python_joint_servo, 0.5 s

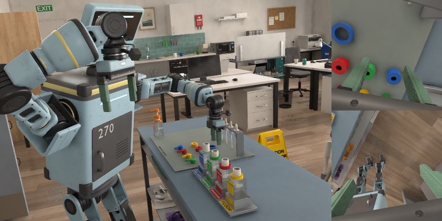R joints 146 50 -96 101 -55 112 -124, 361 -269 1335, 0 0 -100, 0 -100 0, 110. L joints 86 84 -91 108 -95 76 -110, 358 478 943, -2 -1 -100, 71 -71 0, 58. Torso joints 505. Base. Camera 886 -922 1515, -49 84 -25, 87 48 -9
right.servo_j([2.547, 0.871, -1.680, 1.760, -0.957, 1.946, -2.159])
right.gripper.move(0.110)
left.servo_j([1.506, 1.460, -1.594, 1.884, -1.666, 1.330, -1.924])
left.gripper.move(0.058)
torso.move(0.505)
base.move(0.000, 0.000, 0.000)

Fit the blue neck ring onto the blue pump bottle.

right.servo_j([2.546, 0.871, -1.681, 1.759, -0.958, 1.947, -2.160])
left.servo_j([1.391, 1.619, -1.645, 1.804, -1.655, 1.151, -2.148])
